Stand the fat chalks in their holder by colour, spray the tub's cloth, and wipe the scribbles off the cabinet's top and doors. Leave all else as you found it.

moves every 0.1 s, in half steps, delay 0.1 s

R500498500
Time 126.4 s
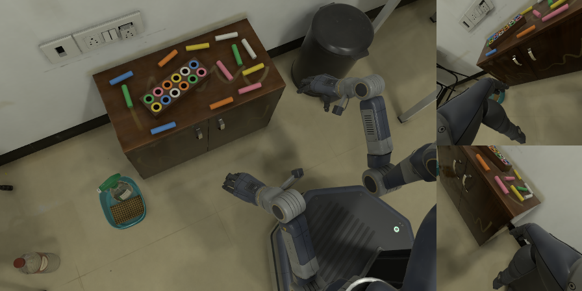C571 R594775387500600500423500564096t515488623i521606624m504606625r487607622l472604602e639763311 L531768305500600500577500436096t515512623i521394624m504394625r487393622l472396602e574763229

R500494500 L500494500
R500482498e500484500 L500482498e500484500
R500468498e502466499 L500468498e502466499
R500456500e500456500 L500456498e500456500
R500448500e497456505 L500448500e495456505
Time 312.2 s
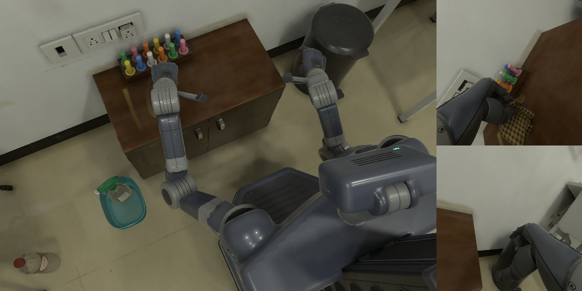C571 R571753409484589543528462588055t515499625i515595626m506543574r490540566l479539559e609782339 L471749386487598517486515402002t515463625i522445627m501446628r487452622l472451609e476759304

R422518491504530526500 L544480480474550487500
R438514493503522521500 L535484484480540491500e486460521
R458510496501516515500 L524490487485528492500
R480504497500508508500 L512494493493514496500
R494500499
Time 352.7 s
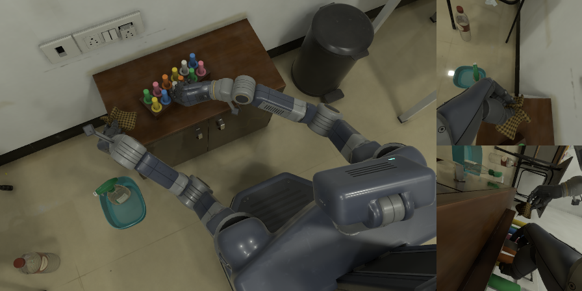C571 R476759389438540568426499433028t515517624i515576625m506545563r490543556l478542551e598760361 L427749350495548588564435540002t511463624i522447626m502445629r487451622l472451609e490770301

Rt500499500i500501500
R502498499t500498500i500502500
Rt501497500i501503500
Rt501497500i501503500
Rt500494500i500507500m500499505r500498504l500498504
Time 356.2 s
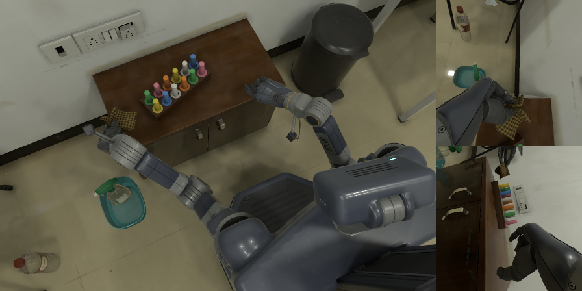C571 R547759389479572566408463511043t515507624i515586626m506543574r490540566l479539559e621787320 L427749350495548588564435540002t511463624i522447626m502445629r487451622l472451609e490770301

R601510517473534508500
R601510517473534510500
R601512517473536510500
R601512517473536508500
R601510517473536508500
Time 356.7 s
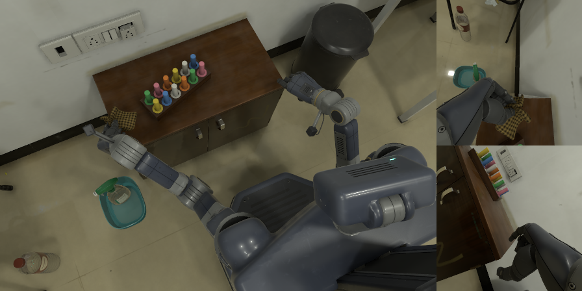C571 R578763393492587549424463553043t515507624i515586626m506543574r490540566l479539559e621788314 L427749350495548588564435540002t511463624i522447626m502445629r487451622l472451609e490770301

R601510517473536510500
R595510515475532510500
R585510515478528507500e521494524
R567506512483524504500e521492522
R548504508487518503500 L500498500
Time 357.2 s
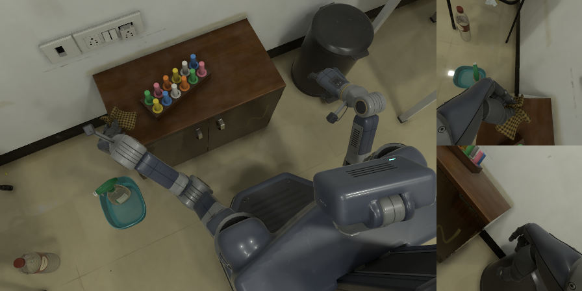C571 R599766396496594532443471577043t515507624i515586626m506543574r490540566l479539559e625787318 L427749350495548588565435540002t511463624i522447626m502445629r487451622l472451609e490770301

R526502504493508502500
hold
hold
hold
hold
hold
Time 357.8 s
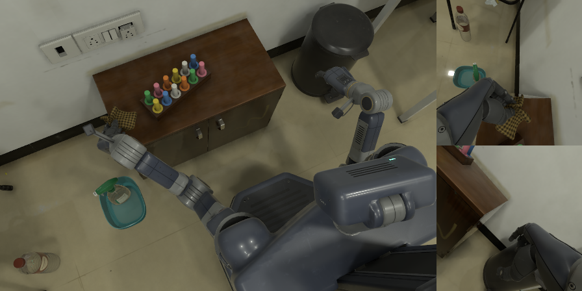C571 R602767397496595530446473579043t515507624i515586626m506543574r490540566l479539559e626787319 L427749350494548588565435540002t511463624i522447626m502445629r487451622l472451609e491770301

R499500498
hold
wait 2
B497499500
B488494501
R500498498 B476487501
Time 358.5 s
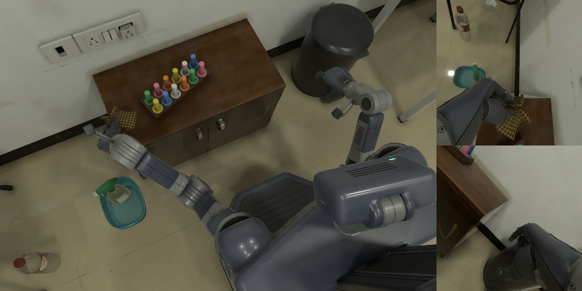C571 R602767396496595530445473579043t515507624i515586626m506543574r490540566l479539559e627787317 L427749350495548588564435540002t511463624i522447626m502445629r487451622l472451609e492770300

B464480502
B455476503
B449473503
B447472503
B449472503
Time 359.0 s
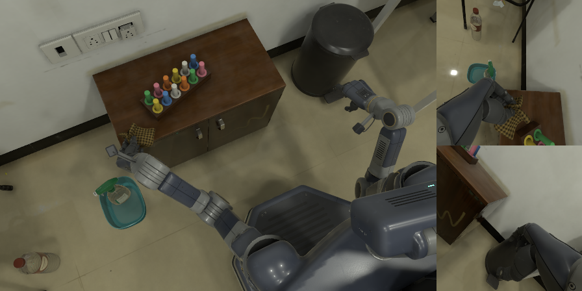C571 R621767381496595530445473579043t515507624i515586626m506543574r490540566l479539559e648787301 L447749333494548588564435540002t511463624i522447626m502445629r487451622l472451609e514770282

B454475503
B462479502
B472485501
B484492501
hold
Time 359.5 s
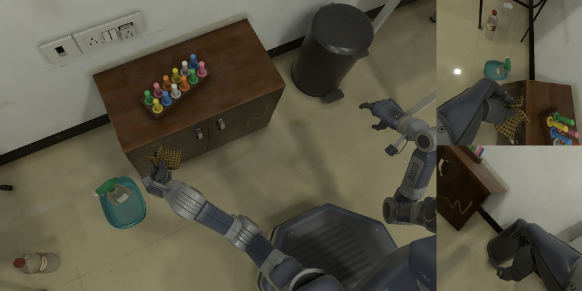C571 R640767366495595530444473578043t515507624i515586626m506543574r490540566l479539559e665787289 L466748317493548588564435541002t511463624i522447626m502445629r487451622l472451609e530770269

hold
hold
hold
hold
hold
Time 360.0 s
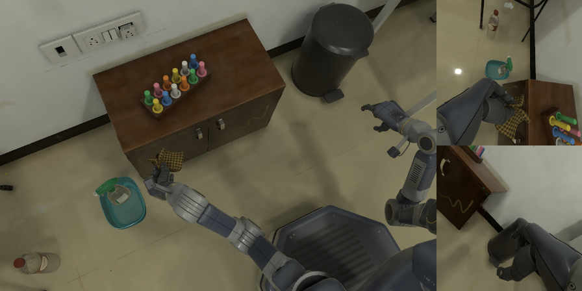C571 R639767366495595530444473578043t515507624i515586626m506543574r490540566l479539559e665787289 L465749317493548587564435541002t511463624i522447626m502445629r487451622l472451609e530770269

hold
hold
L509514506
L519532515500502500500
L528550521500504500500
L536562528500506500500
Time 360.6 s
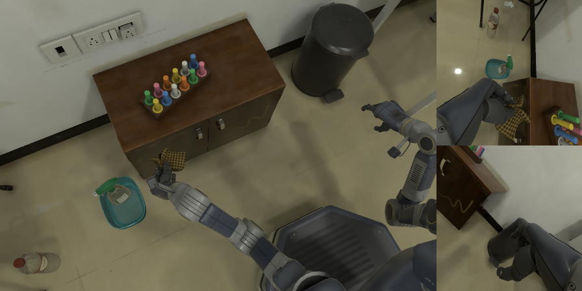C571 R640767366495595530444473578043t515507624i515586626m506543574r490540566l479539559e665787289 L468754319494548587564435540002t511463624i522447626m502445629r487451622l472451609e535774266

L543574533500506500500
L544582538500506500500
L546584538500506500500
L547584536500506500500
L547582536500506500500
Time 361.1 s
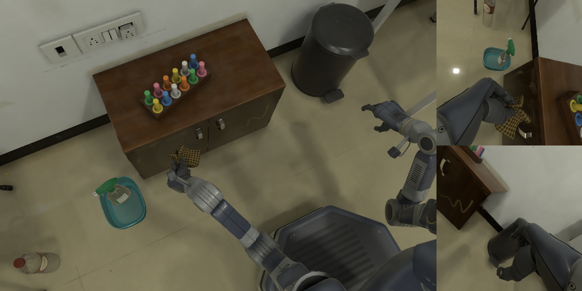C571 R640767366495595530444473578043t515507624i515586626m506543574r490540566l479539559e665787289 L480775329499548588567435537002t511463624i522447626m502445629r487451622l472451609e548783255

L546584538500506500500
L546584538500506500500
L546584538500506500500
L546582538500506500500
L547582536500506500500
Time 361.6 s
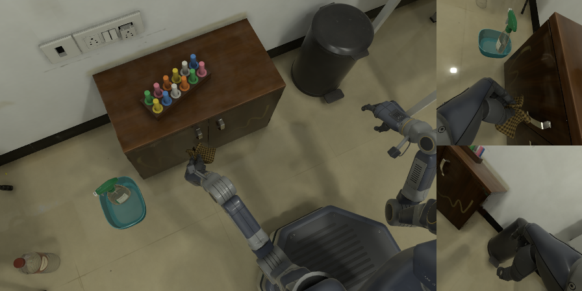C571 R640767366495595530444473578043t515507624i515586626m506543574r490540566l479539559e665787289 L493799340504549587569435533002t511463625i522447626m502445629r487451622l472451609e555787247

L547584536500506500500
L546582538500506500500
L547582536500506498500
L545580536500506500500
L536572538500506500500t508464482
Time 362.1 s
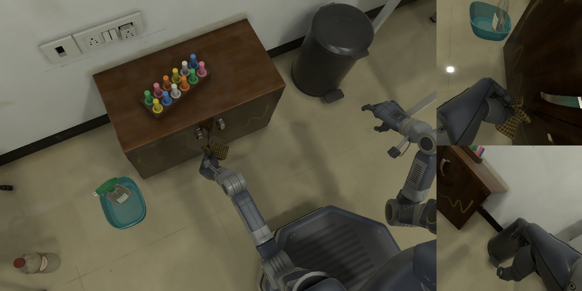C571 R640767366495595530444473578043t515507624i515586626m506543574r490540566l479539559e665787289 L506822350509548587570435529002t511463625i522447626m502445629r487451622l472451609e557787245

L527560540500504500500
L515542541500502500500
L503526540500502500500
L490510539
L485500535
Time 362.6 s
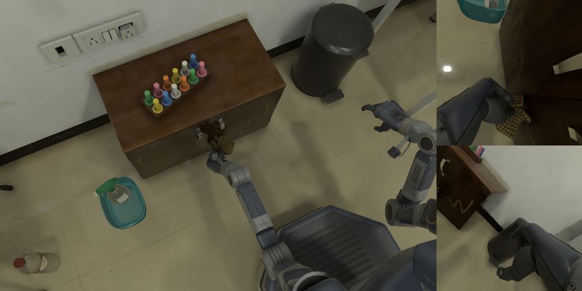C571 R640767366495595530444473578043t515507624i515586626m506543574r490540566l479539559e665787289 L510835362512548587572435526002t511463625i522447626m502445629r487451622l472451609e556784254

L485496527
L489498518
L493498511
L496494509
hold
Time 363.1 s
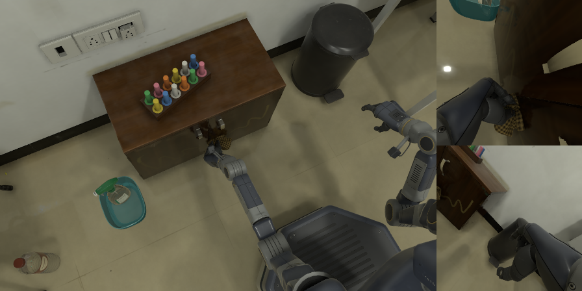C571 R640767366495595530444473578043t515507624i515586626m506543574r490540566l479539559e665787289 L508835366512549586571435527002t511464625i522449626m502445629r487451622l472451609e554783259

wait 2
L505498512
L518508517504502501500
L540512529504506501500
L566510541504508501500
L577490546504508501500
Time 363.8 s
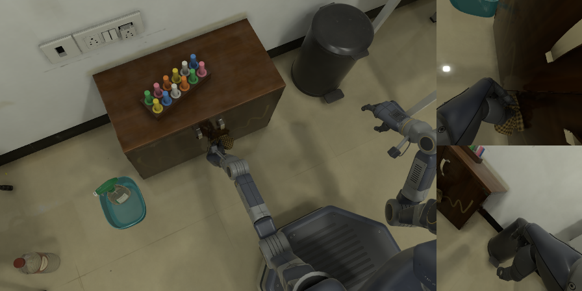C571 R640767366495595530444473578043t515507624i515586626m506543574r490540566l479539559e665787289 L514838368514549586572435525002t511464625i522449626m502445629r487451622l472451609e556782260

L575460545502508500500
L568450543502508500500
L562462540504508501500
L558492539504508501500
L556530539502506499500
